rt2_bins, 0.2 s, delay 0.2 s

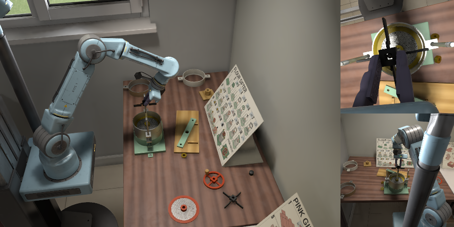R 458 178 243, -58 1 -82, 1 100 0, 21. Camera 468 -950 1153, 6 74 -67, 99 -12 -4

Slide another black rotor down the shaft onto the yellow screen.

0 128 128 113 128 128 128 255
